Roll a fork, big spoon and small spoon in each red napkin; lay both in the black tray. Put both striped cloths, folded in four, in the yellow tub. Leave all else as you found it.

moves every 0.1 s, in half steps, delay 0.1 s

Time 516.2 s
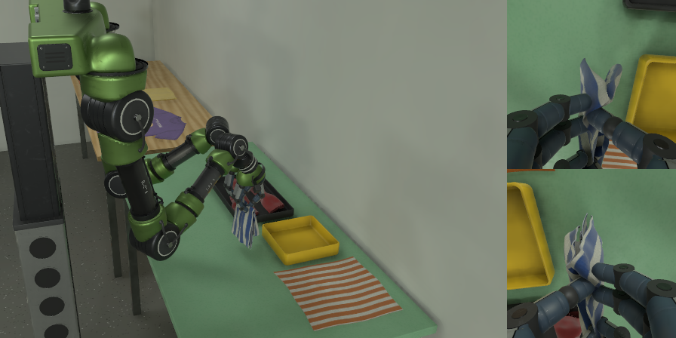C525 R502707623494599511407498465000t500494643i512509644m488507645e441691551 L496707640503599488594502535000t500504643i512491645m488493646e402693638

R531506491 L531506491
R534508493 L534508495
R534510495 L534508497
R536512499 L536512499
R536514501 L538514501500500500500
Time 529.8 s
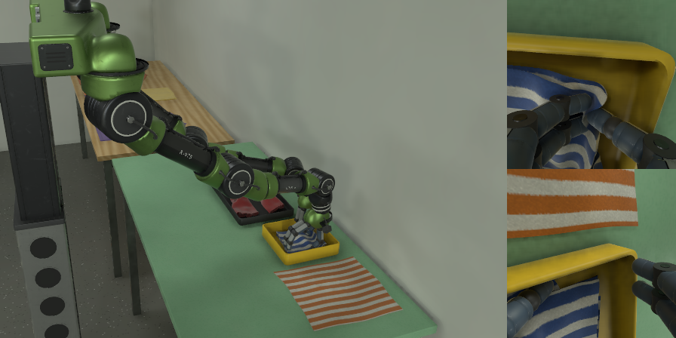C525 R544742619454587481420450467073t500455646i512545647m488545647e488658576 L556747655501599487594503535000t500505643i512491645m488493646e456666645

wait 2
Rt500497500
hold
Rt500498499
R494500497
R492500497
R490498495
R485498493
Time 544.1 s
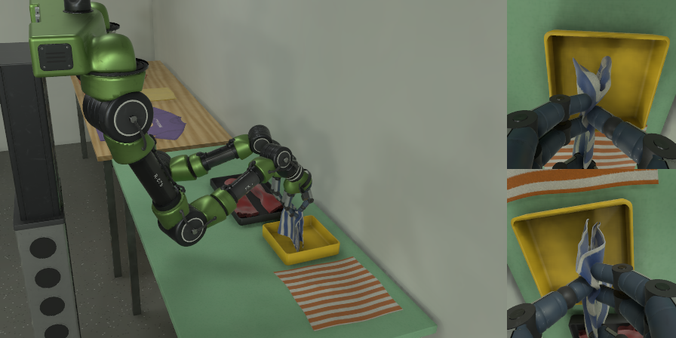C525 R541712627506599515406511468000t500493642i512508645m488508645e457685559 L534712646515599492593489534000t500504643i512491645m488493646e427686640

R479472492 L477472492
L488484495
hold
hold
hold
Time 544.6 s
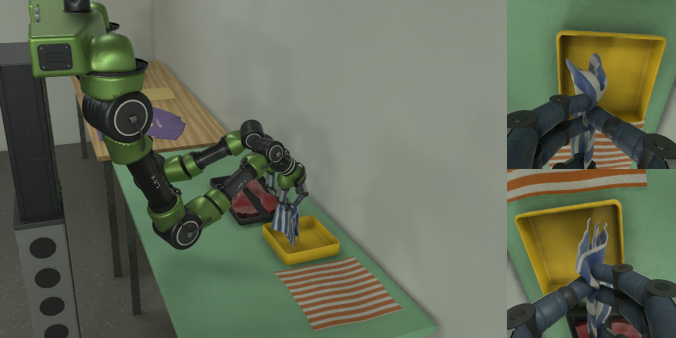C525 R537707626509598516406514468000t500493642i512508645m488508645e455687558 L530707645517598494593486535000t500504643i512491645m488493646e424687639

R498498498
hold
hold
hold
hold
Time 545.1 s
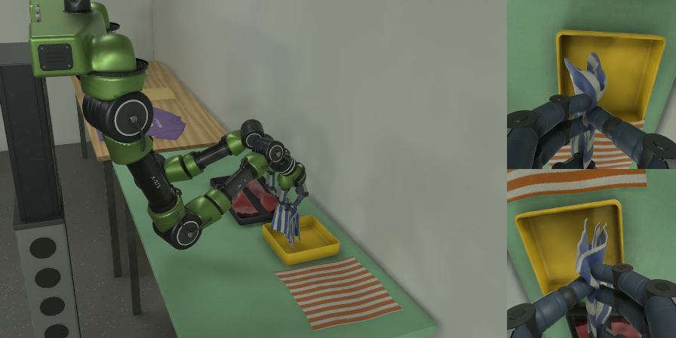C525 R537707626509598516406514468000t500493642i512508645m488508645e455687558 L530707645517598494593486535000t500504643i512491645m488493646e424687639

hold
hold
hold
hold
hold
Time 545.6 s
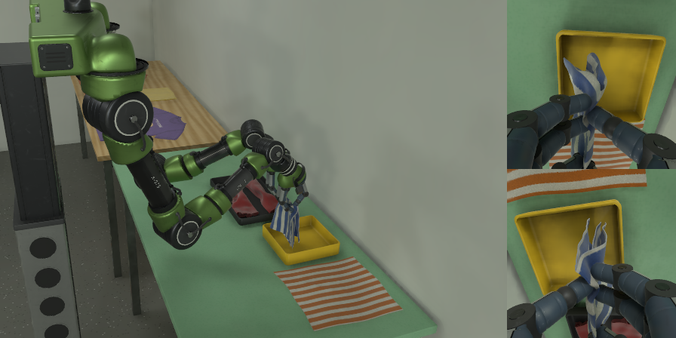C525 R537707626509598516406514468000t500493642i512508645m488508645e455687558 L530707645517598494593486535000t500504643i512491645m488493646e424687639

hold
hold
hold
hold
hold
hold
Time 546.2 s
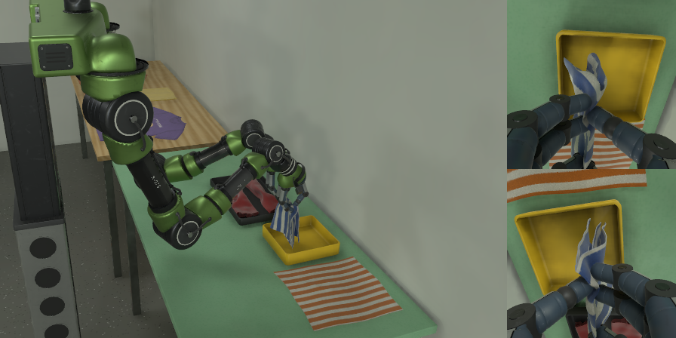C525 R537707626509598516406514468000t500493642i512508645m488508645e455687558 L530707645517598494593486535000t500504643i512491645m488493646e424687639

hold
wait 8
R496494496 L494496499
R477478488 L475480488
R462468481 L462468483
R485494493 L485492493
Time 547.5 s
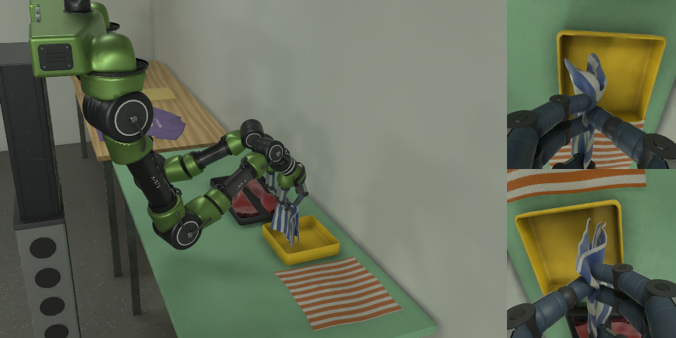C525 R536707625509598516406514468000t500493642i512508645m488508645e455687558 L529706645517598494593486535000t500505643i512491645m488493646e424687639

R519524510 L519522510
R542512520 L542512520
R540482519 L540484521
R502490500 L504490502
R466518483 L467518485
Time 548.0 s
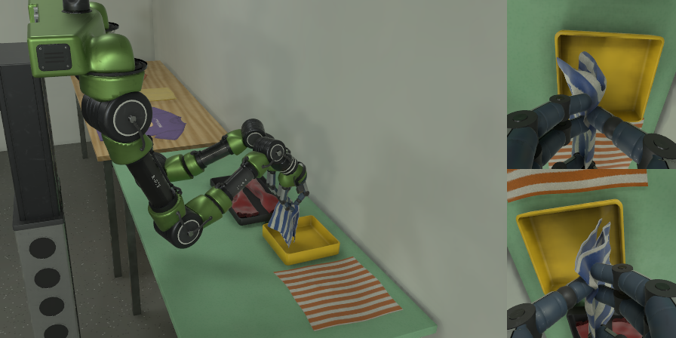C525 R539706626509598516406513467000t500493642i512508645m488508645e457686559 L532705646517598494593486535000t500504643i512491645m488493646e426686639

R466516483 L464516483
R487492493 L487490493
R508484503 L506484503
R513500507 L513500507
R508512503 L508512505
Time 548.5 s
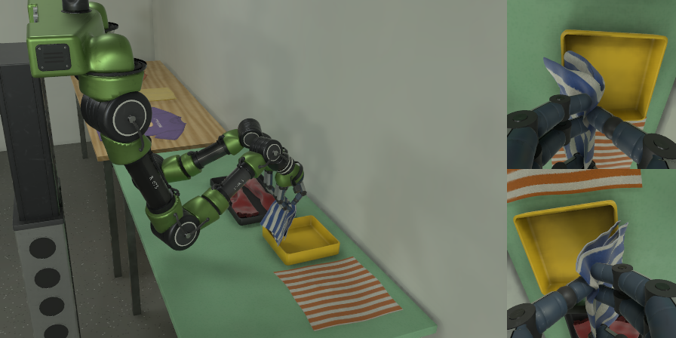C525 R536706625509598516406514468000t500493642i512508645m488508645e455687558 L529705644518598494593485535000t500504643i512491645m488493646e424687639

hold
hold
hold
hold
hold
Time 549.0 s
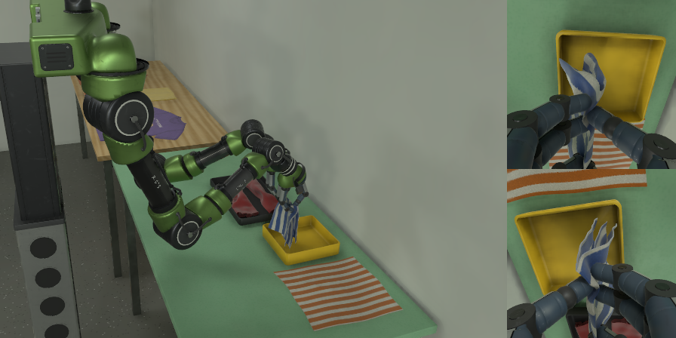C525 R537707625509598516406514468000t500493642i512508645m488508645e455687558 L530707645517598494593486535000t500504643i512491645m488493646e424687639

hold
hold
hold
hold
hold
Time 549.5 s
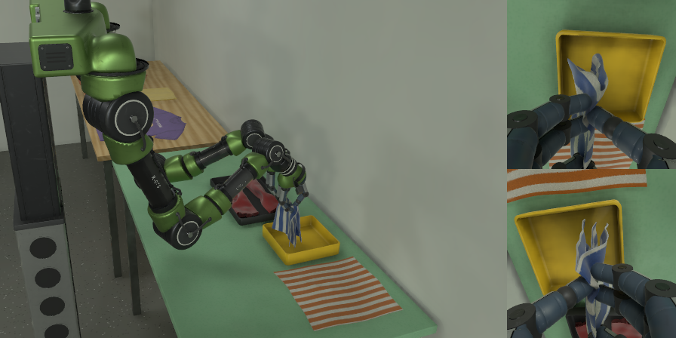C525 R537707625509598516406514468000t500493642i512508645m488508645e455687558 L530707645517598494593486535000t500504643i512491645m488493646e424687639

hold
hold
hold
hold
hold
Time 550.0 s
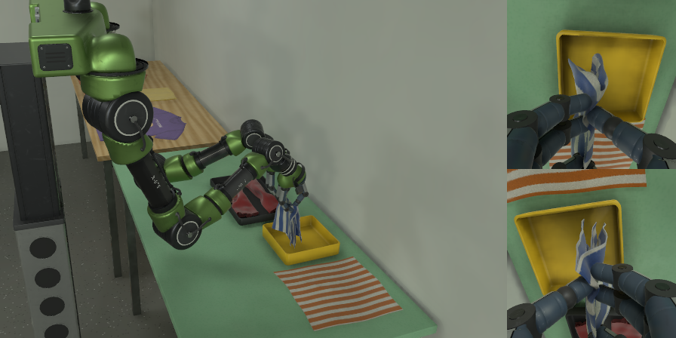C525 R537707625509598516406514468000t500493642i512508645m488508645e455687558 L530707645517598494593486535000t500504643i512491645m488493646e424687639

hold
hold
hold
hold
hold
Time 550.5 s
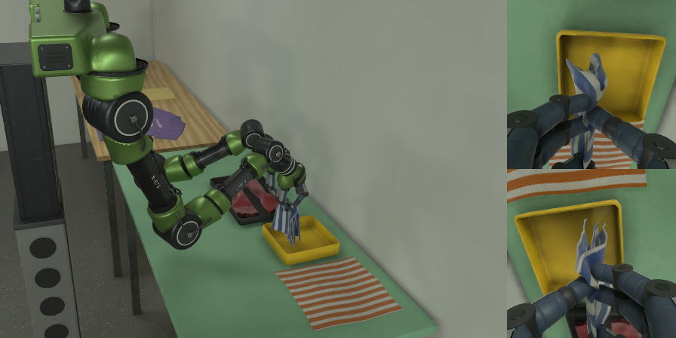C525 R537707625509598516406514468000t500493642i512508645m488508645e455687558 L530707645517598494593486535000t500504643i512491645m488493646e424687639

hold
hold
hold
R500494500506498501500 L498490500
R500490500512498503500 L498480500
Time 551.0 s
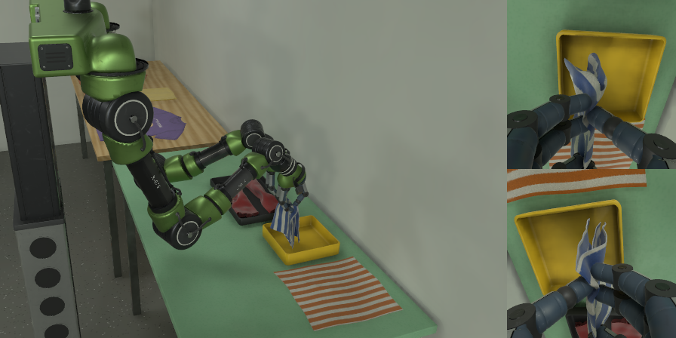C525 R537707625509598516406514468000t500493642i512508645m488508645e455687558 L530707645517598494593486535000t500504643i512491645m488493646e424687639

R500486500521496506500 L498470500
R500486500525496508500 L498464498
R500486502531496509500 L498460498
R498486502533496511500 L498456498
R496488504537496513500 L498456500498500500500
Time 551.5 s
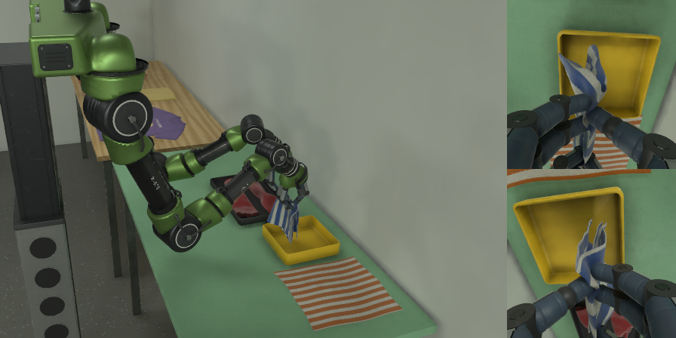C525 R537705626505596528407514467000t500493642i512508645m488508645e455687555 L530702645517598494593486535000t500504643i512491645m488493646e426687639

R497490506537494513500 L498458500
R497494508535494513500 L498464500
R495498508531494511500 L498468500
R495498508527496510500 L498474500
R493500509523496508500 L498478500
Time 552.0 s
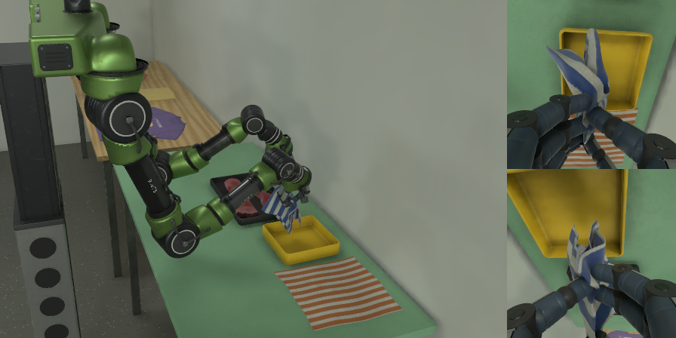C525 R537703628496586550407514467000t500493642i512508645m488508645e454688551 L530694645517598493593486535000t500504643i512491645m488493646e429685639

R494498505516498505500
hold
hold
R498500500
hold
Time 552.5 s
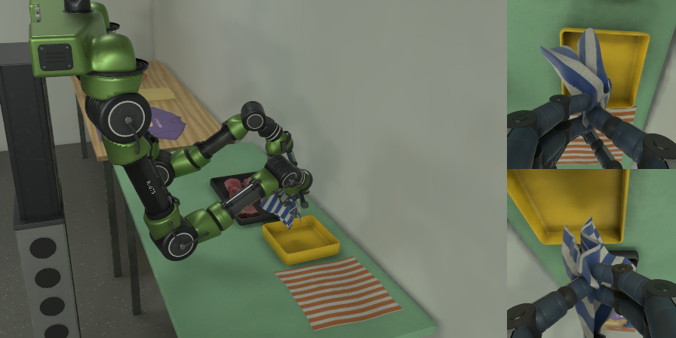C525 R536703629492580559407515467000t500493642i512508645m488508645e453689549 L530692645517598493593486535000t500504643i512491645m488493646e430685639

hold
hold
hold
Rt500503499i500497499m500497499
Rt500495502i500504501m500504501
Rt500490503i500508502m500507502
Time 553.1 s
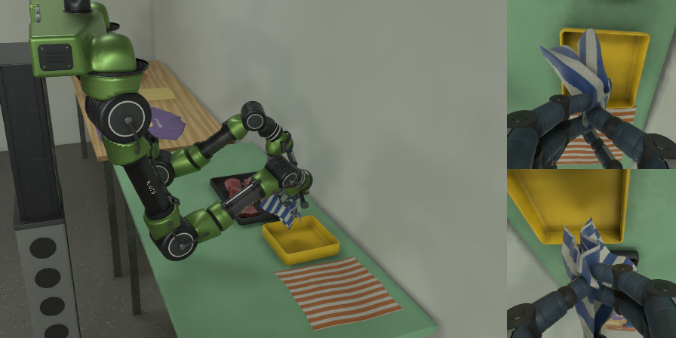C525 R536703630492580559407515467000t500493642i512508645m488508645e453689549 L530692645517598493593486535000t500504643i512491645m488493646e431685639

Rt500490503i500508502m500508502
Rm500505501
Rt500494500i500506500m500506500
Rt500495500i500506500m500506500
hold
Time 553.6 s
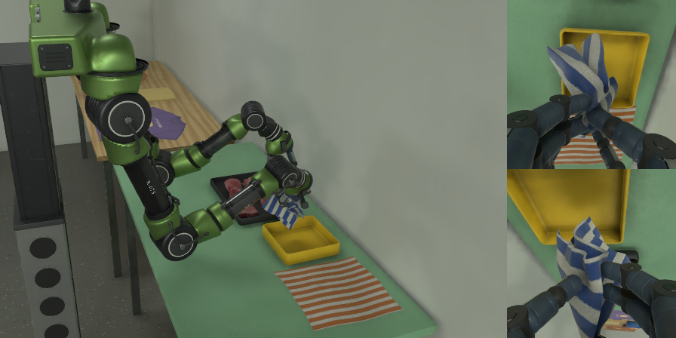C525 R536704629492580559407515467018t500482646i512517647m488517647e453689549 L530692645517598493593486535000t500504643i512492645m488493646e431684639

hold
hold
hold
hold
hold
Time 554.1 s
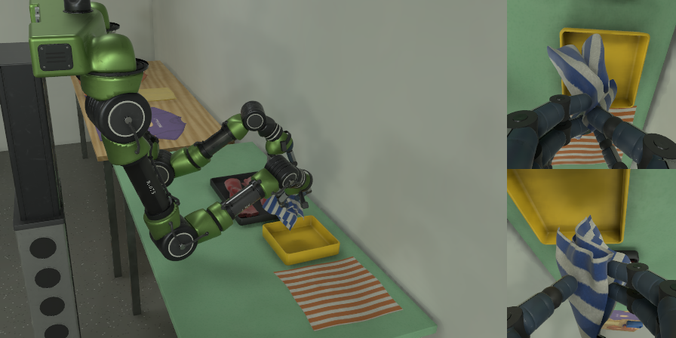C525 R536704629492580559407515467026t500478646i512521647m488521647e453689549 L530692645517598493593486535000t500504643i512492645m488493646e431684639

hold
hold
R498498500
hold
hold
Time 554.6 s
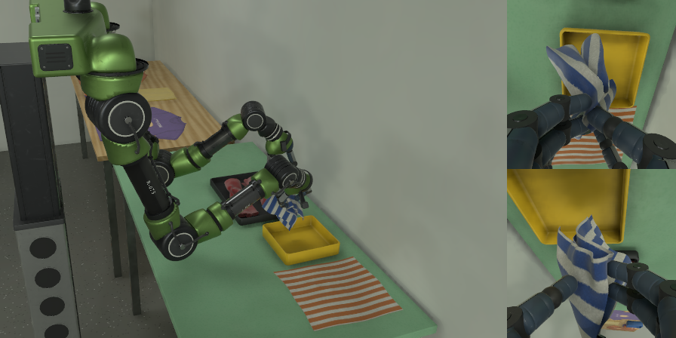C525 R536703630492580559407515467026t500478646i512521647m488521647e453689549 L530692645517598493593486535000t500504643i512492645m488493646e431684639

R507484483500500502500t500495500i500504500m500505500 L496496502500496502500
R513470465502502502500t500496500m500504500 L495494506498490502500
R520460450504504502500t500492500i500508500m500508500 L495494508498486502500
R521462446504506504500t500497500i500503500m500503500 L497494508496482502500
R518474448506506503500t500492500i500507500m500507500 L499494506496480504500
R514486453506508503500t500497500i500503500m500503500 L500494504494478505500
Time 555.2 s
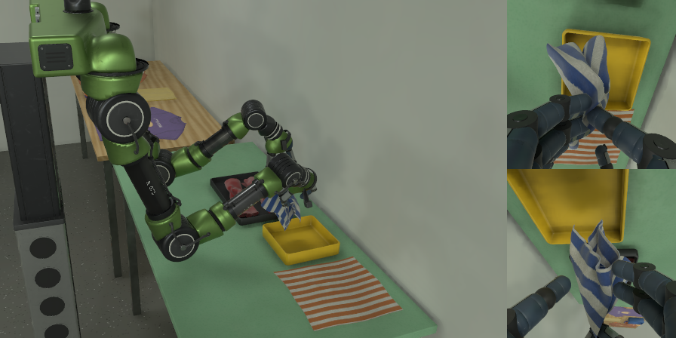C525 R539699623492579561406514469039t500471646i512528647m488528647e455689548 L530691646516598493591488541000t500504643i512492645m488493646e431684639

R506500451508512505500t500492500i500508500m500508500 L502496504494474503500
R500508450510516505500t500497500i500503500m500503500 L502496502492470503500
R491518447514522505500t500493500i500508500m500508500 L504496502490464503500
R485524445516528505500t500497500i500504500m500503500 L504496502488462501500
R477530446518532504500t500493500i500507500m500507500 L506496501486458501500
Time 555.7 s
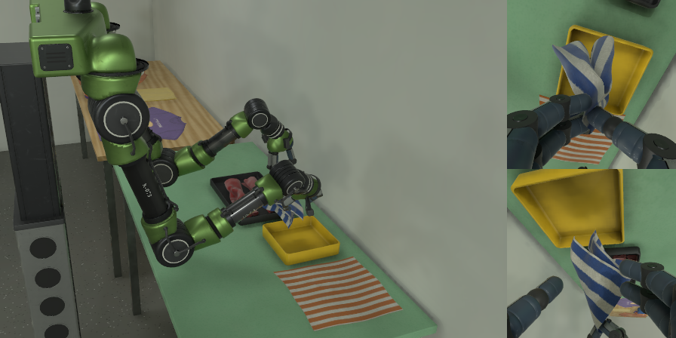C525 R541698614495575566403513478054t500464646i512535647m488535647e451690543 L531691647515598491582492557000t500504643i512492645m488493646e434683639

R473534448519536506500t500496500i500503500m500504500 L506498501486456499500
R468534457520538504500t500493500i500507500m500507500 L506498499486454499500
R463532465520540504500t500497500i500504500m500504500 L506498497488454497500
R458530476520542502500t500494500i500506500m500506500 L506498495488454497500
R453526486522544500500 L506498495490454497500
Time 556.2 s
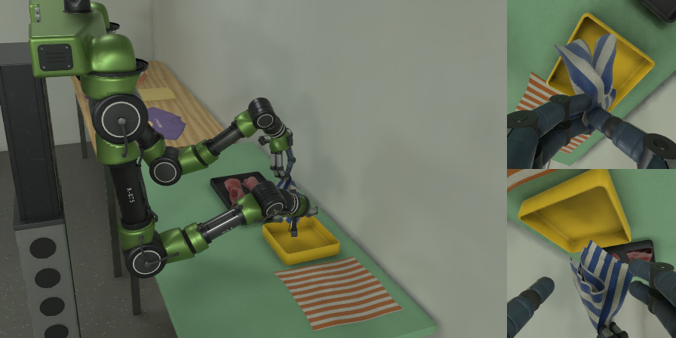C525 R536705604510566575401510504070t500456646i512543647m488543647e434694536 L532690647519597487561499579000t500504643i512492645m488493646e437681638

R447524495522546498500t500495500i500506500m500505500 L503498494490456497500
R442524501522546498500t500496500m500504500 L503498494492456497500
R439522509522548496500t500496500i500505500m500505500 L503500492492458497500
R439522515522548496500t500495500i500504500m500505500 L505498492492458495500
R446520523520546494500i500504500 L505498492492460495500
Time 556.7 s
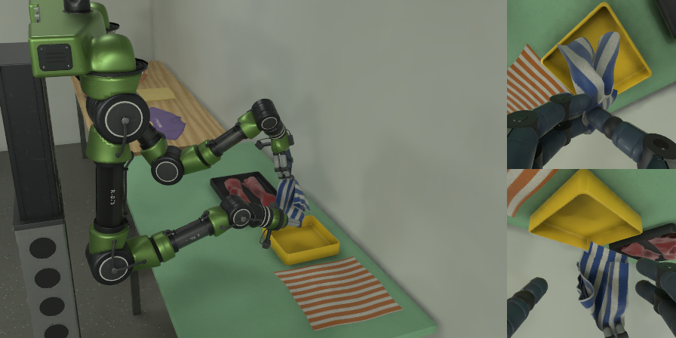C525 R527710603534555576407508536084t500449646i512550647m488550647e415693527 L534690646525596487535504594000t500504643i512492645m488493646e439680637

R454516528519546492500t500496500i500504500m500504500 L505498492494460495500
R465512531519546490500 L505500492494462495500
R471510535519546488500t500497500i500503500m500503500 L505500492494462495500
R477508536517544488500 L503498492496464496500
R477506540515540489500t500497499i500503499m500503499 L503498492496464496500
